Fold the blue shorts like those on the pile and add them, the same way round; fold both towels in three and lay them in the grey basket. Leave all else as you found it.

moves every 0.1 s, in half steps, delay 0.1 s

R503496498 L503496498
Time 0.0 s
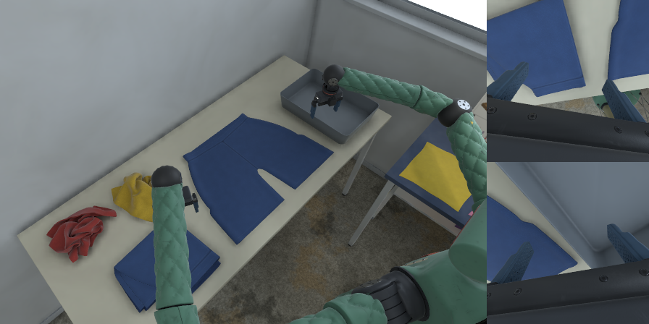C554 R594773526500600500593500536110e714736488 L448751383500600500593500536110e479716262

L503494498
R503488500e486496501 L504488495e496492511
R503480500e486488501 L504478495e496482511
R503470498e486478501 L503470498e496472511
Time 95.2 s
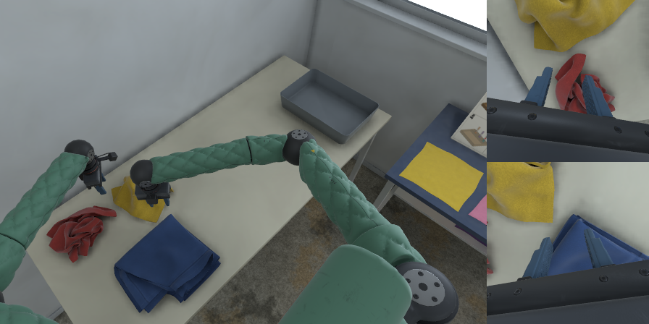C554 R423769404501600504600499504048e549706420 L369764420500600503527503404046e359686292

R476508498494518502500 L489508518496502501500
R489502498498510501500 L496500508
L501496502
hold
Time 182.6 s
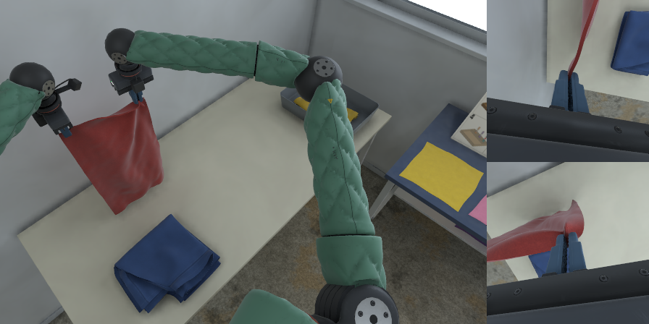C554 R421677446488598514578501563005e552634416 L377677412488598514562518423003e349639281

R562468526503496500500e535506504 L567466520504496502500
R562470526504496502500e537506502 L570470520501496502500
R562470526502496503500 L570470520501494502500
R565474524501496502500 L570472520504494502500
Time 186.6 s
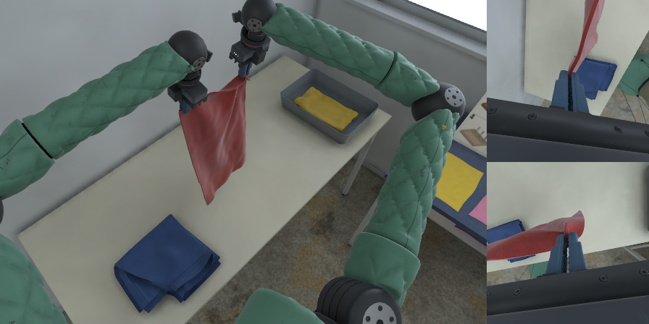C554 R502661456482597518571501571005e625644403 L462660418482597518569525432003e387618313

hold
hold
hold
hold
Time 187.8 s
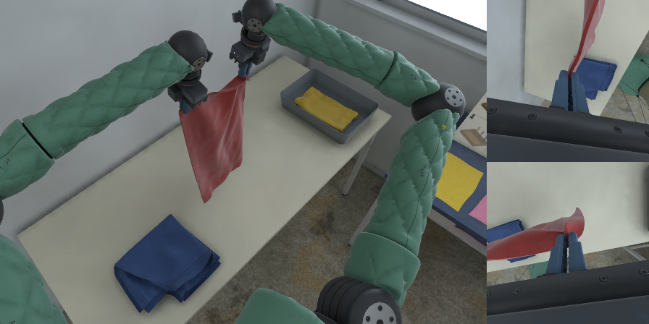C554 R502661456481597518571501571005e625644403 L462660418482597518569525432003e387618313

hold
hold
hold
hold
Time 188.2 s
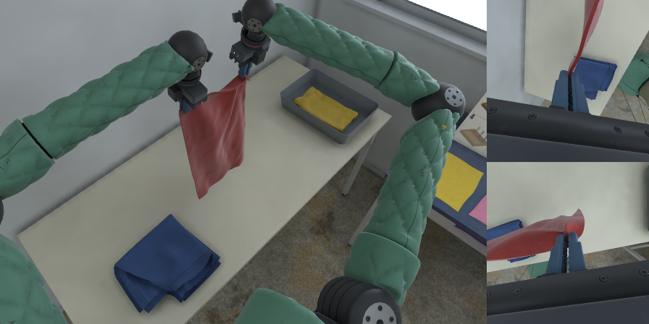C554 R502661456481597518571501571005e625644403 L462660418482597518569525432003e387618313

hold
hold
hold
hold
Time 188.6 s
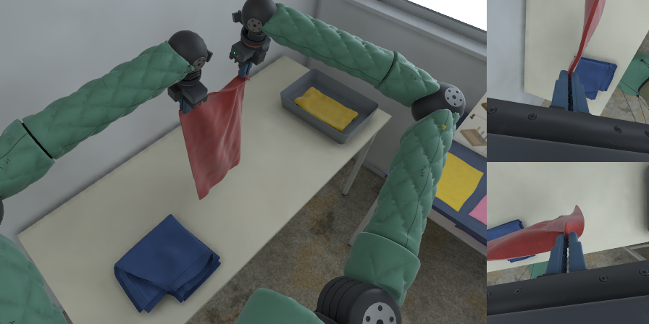C554 R502661456481597518571501571005e625644403 L462660418482597518569525432003e387618313

hold
hold
hold
hold
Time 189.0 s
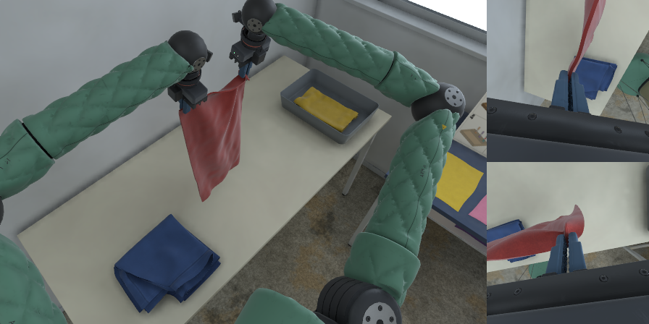C554 R502661456481597518571501571005e625644403 L462660418482597518569525432003e387618313

hold
hold
hold
hold
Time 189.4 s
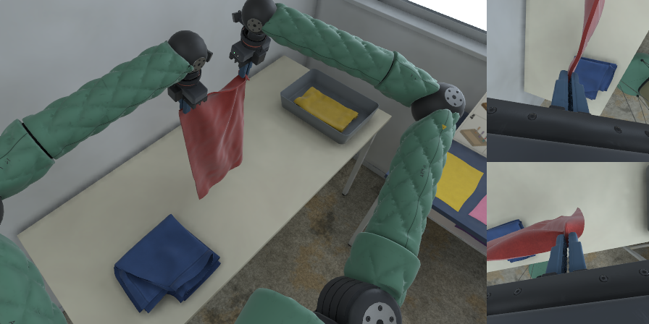C554 R502661456481597518571501571005e625644403 L462660418482597518569525432003e387618313

hold
hold
hold
hold
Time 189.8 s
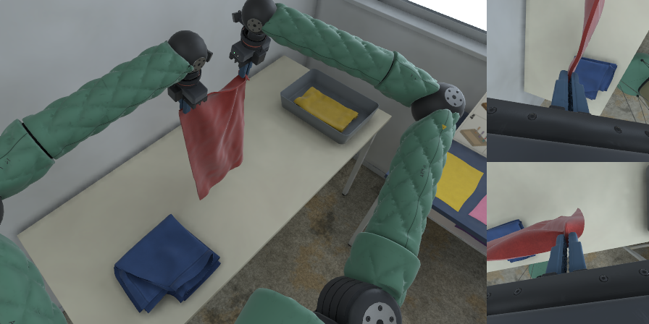C554 R502661456481597518571501571005e625644403 L462660418482597518569525432003e387618313

R511496484 L511498484
R525496474 L523498470e510498507
R541496462 L539498456e512494506
R552498453501498502500 L550496447e513496508
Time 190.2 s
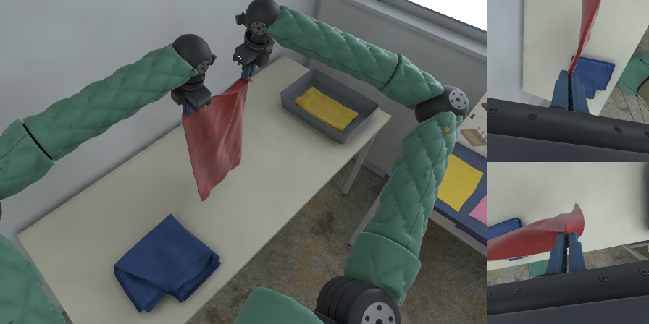C554 R506661453482597518571501571005e628645402 L465660414482597518569526433003e388617313

R556500448 L555502444e514500512
R554500449 L552504446e514500512
R551504452 L549506448500502500500e516500511
R548506454 L547508450e517500512
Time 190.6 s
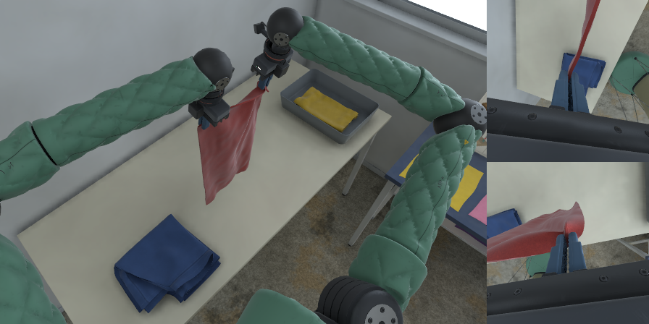C554 R518662443481596518570501571005e639651396 L477661403481597518569526432003e389614312

R548506454500500497500 L547508450e519500516
R551506452 L550508447e522500516
R550508450 L550510447e522500516
R550508453 L550510450e523500518
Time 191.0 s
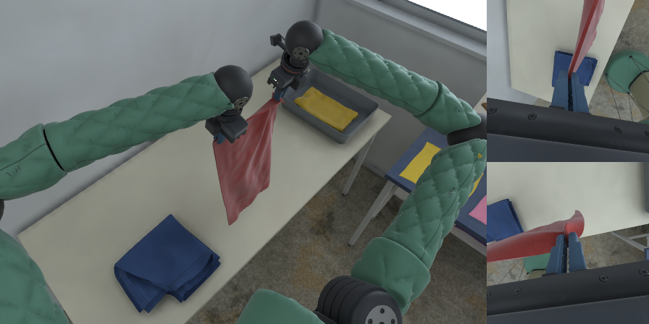C554 R529664433481596519570500571005e649657390 L488664392482597518568526432003e392612313

R550508453 L548510451e523500518
R548510454 L546514451e523502518
R548512451499500498500 L547516450499500498500e526504521
R552516449498500497500 L552518449498500497500e527506522
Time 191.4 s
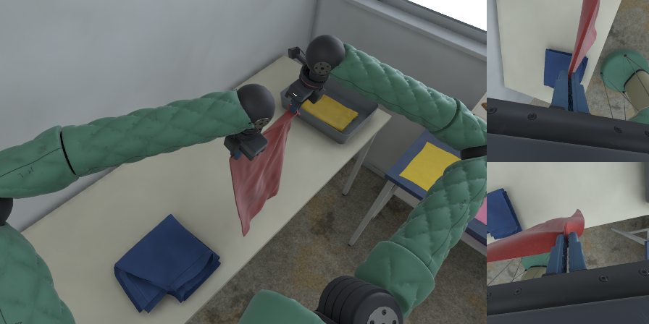C554 R540667424482596519570500571005e659664382 L499667382482597518568526432003e396610314

R553524448495500496500 L555524446495500496500e529510526
R556530448494500495500 L556530445495500496500e529514528
R554534449 L553534448496500495500e529516528
R550538453496500495500 L547538452496500495500
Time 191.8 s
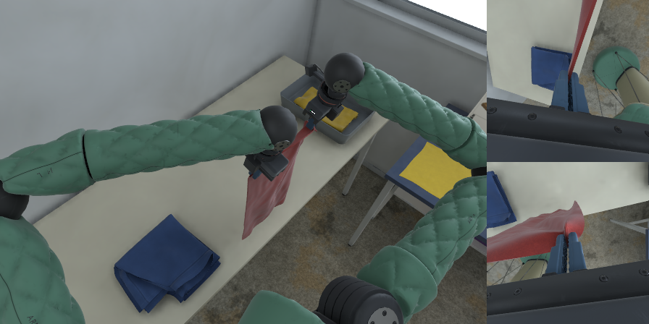C554 R552673413484597516570500571005e667673374 L511673372484597516569522431003e401610318

R539542458495500494500 L539542458496500495500
R529542468495500494500 L529544468496500495500
R520550477494500495500 L519552478494498495500
R512558483494498495500 L512560483494500495500
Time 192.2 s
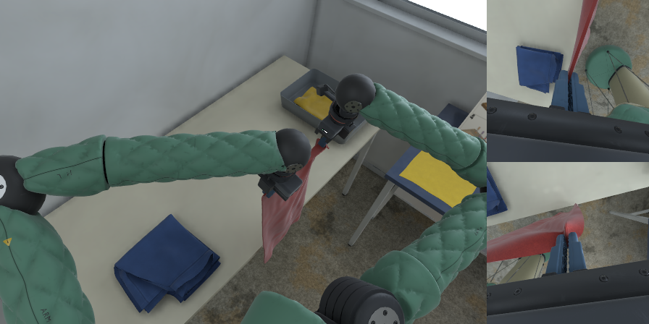C554 R560683405488598513570500571005e674682365 L519683364487598513570518431003e405614322

R510568487495500494500 L511568484495500494500e503546528
R509570488495500494500 L509570488495500494500e502546526
R507568490496500495500 L507568490494500495500e500550527
R504566492496500495500 L503566490494500495500e499552526
